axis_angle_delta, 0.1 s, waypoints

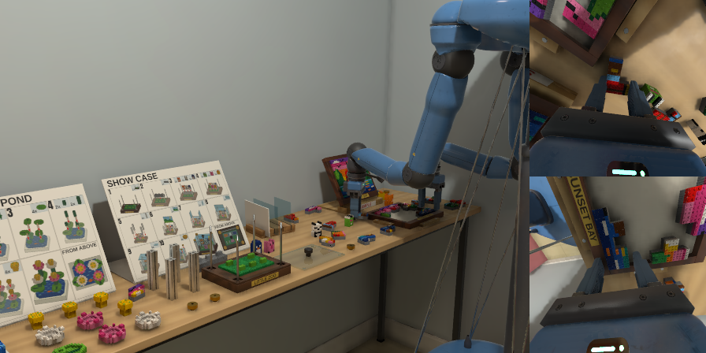R 341 -154 43, -1 0 -100, 100 2 -1, 52. L 496 96 33, 0 0 -100, -46 89 0, 39. Base. Camera -747 1731 603, 71 -67 -21, -69 -73 0

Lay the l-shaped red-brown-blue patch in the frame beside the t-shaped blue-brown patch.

right position: 1.9 -3.5 2.5; rotation: 0.36 -0.56 0.74 0.3
left position: -0.6 -1.0 3.9; gripper: 3.1
base: 0.0 -0.1 0.0
